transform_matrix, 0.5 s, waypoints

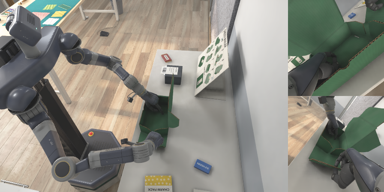R 593 -136 50, 2 13 -99, 23 97 13, 0, tips 17 34 107, 19 50 108, 7 44 65, -9 41 58, -21 40 53. L 544 121 4, 8 -2 -100, -99 12 -8, 0, tips 33 -78 94, 29 -110 121, 5 -40 64, -10 -38 59, -22 -37 55. Base. Camera 726 -608 973, -20 64 -74, 97 21 -8
right matrix: -0.974 0.227 0.025 0.593 0.228 0.965 0.126 -0.136 0.005 0.129 -0.992 0.050; gripper: 0.000; thumb: 0.017 0.034 0.107; index: 0.019 0.050 0.108; middle: 0.007 0.044 0.065; ring: -0.009 0.041 0.058; little: -0.021 0.040 0.053
left matrix: -0.124 -0.989 0.081 0.544 -0.992 0.122 -0.025 0.121 0.014 -0.083 -0.996 0.004; gripper: 0.000; thumb: 0.033 -0.078 0.094; index: 0.029 -0.110 0.121; middle: 0.005 -0.040 0.064; ring: -0.010 -0.038 0.059; little: -0.022 -0.037 0.055
base: 0.000 0.000 0.000

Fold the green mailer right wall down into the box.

right matrix: -0.979 0.204 0.000 0.594 0.204 0.979 0.000 -0.102 0.000 0.000 -1.000 0.088; thumb: 0.020 0.052 0.094; index: 0.024 0.028 0.088; middle: 0.007 0.045 0.062; ring: -0.010 0.042 0.056; little: -0.021 0.041 0.051
left matrix: -0.133 -0.991 0.003 0.538 -0.991 0.133 0.001 0.120 -0.001 -0.003 -1.000 -0.013; thumb: 0.033 -0.078 0.095; index: 0.028 -0.084 0.127; ring: -0.010 -0.037 0.059
